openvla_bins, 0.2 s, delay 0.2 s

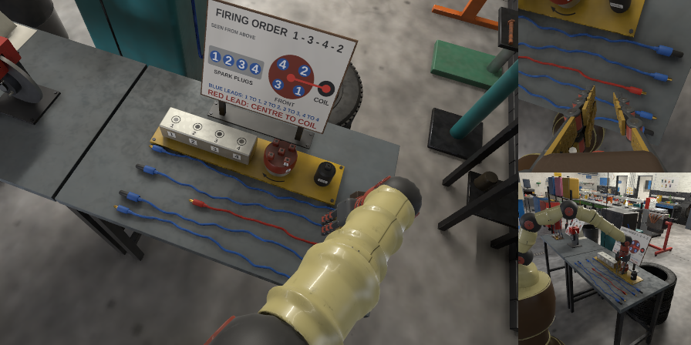R 187 136 862, -20 32 93, 98 12 17, 28. Base. Camera 993, 7 -47 -88

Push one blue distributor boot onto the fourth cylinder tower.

139 128 136 126 127 99 54 128 128 128
